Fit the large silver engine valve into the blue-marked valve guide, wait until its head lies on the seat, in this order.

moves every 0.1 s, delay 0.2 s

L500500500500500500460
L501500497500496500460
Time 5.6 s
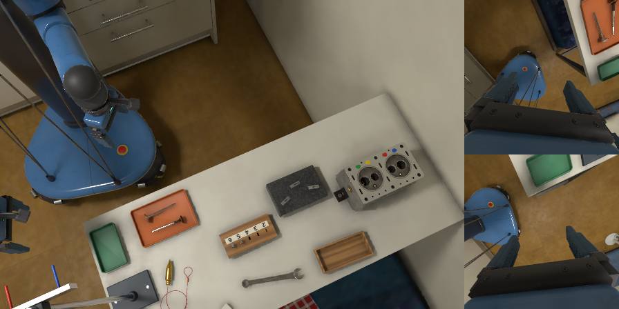C573 R371747281510599494520492402094e314711342 L422747349503600494476495403094e380711417

L503500493500489500460
L506500487500481500500
L509500481501473500460
L510501476501466500460
L511501474500461499470
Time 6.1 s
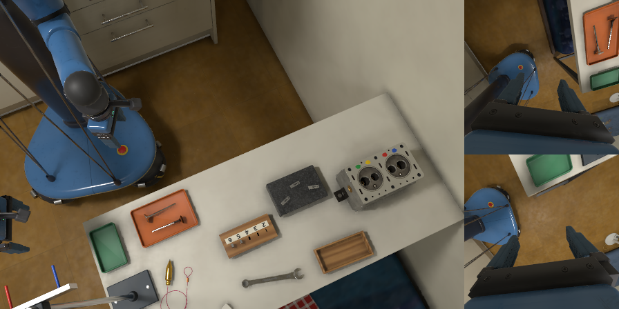C573 R371747281510599494520492402094e314711342 L424747344505600495497495400061e383713414

L511502474500459498500
L511502475499459498500
L510503476499458498500
L510503476498458497500
L510504477498459496500
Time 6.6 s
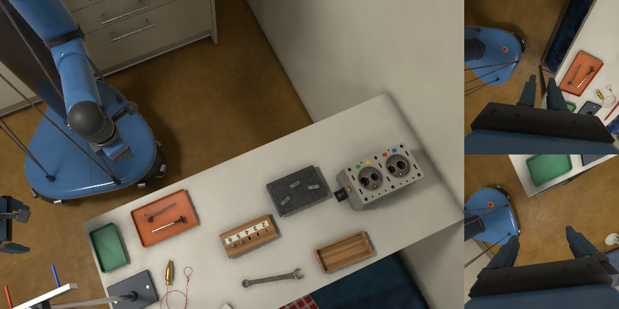C573 R371747281510599494520492402094e314711342 L430748330509600500566495425024e392716400

L510505478498459496500
L509505479497459496500
L509506480496459495500
L508507481496459495500
L508507482495459494500
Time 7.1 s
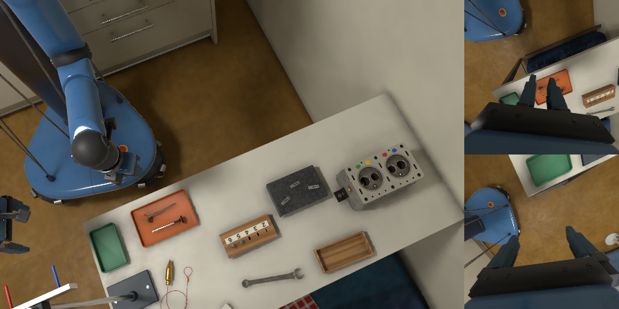C573 R371747281510599494520492402094e314711342 L435751318514599506599487495024e398717386

L508508483495459494500
L507508484495459494500
L507509485494459493500
L507510486493459492500
L506510487493460492500
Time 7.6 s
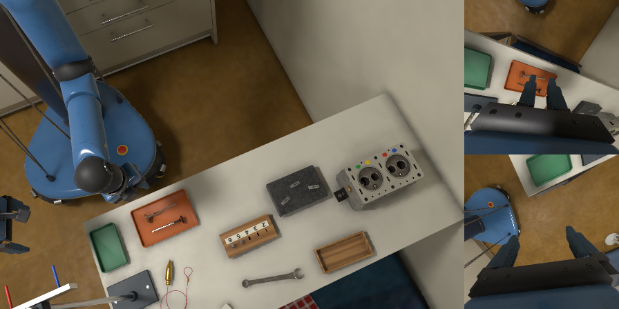C573 R371747281510599494520492402094e314711342 L439756308519598510571479567024e402716376

L506510487492460492500
L506512488491460492500
L505512489491461492500
L504511491492464492500
L503510493492469492500
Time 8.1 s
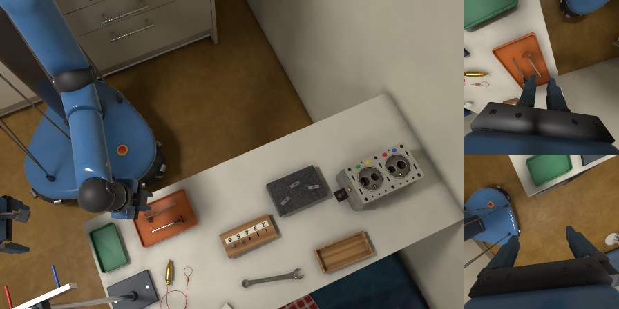C573 R371747281510599494520492402094e314711342 L443762301525596513501486599024e404715369

L502508495493476494500
L502505497495484496500
L501503499498491498500
hold
hold
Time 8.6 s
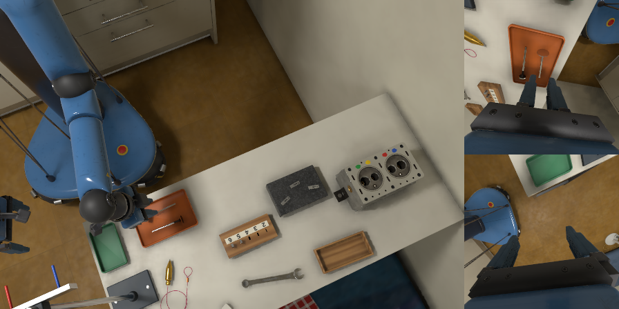C573 R371747281510599494520492402094e314711342 L444767298529595515455499589024e404714366

L500500500
L500505499
L500512498499499500500
L500520497499498500500
L500526498500498500500
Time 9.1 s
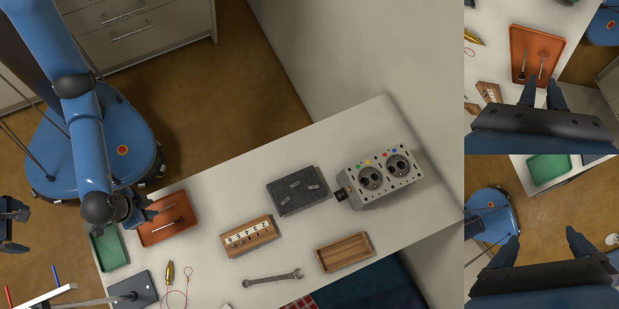C573 R371747281510599494520492402094e314711342 L444769298529595515454500589024e404713365

L499526499
L499522500
L500515500
L500509500
L500504500
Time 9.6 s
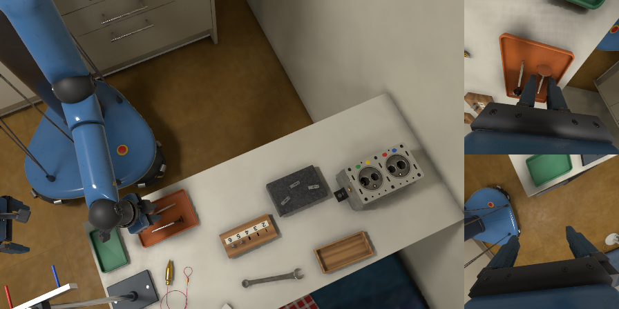C573 R371747281510599494520492402094e314711342 L444781297528595516452500588024e405713363

hold
hold
L500500500500500500476
hold
L500499500
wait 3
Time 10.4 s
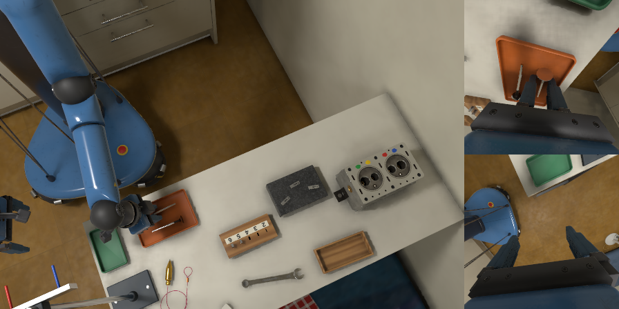C573 R371747281510599494520492402094e314711342 L444783297528595516452500588020e405713363

hold
hold
L500490500
L500478500499499500500
L501465501497497502500
L502456502495494505500
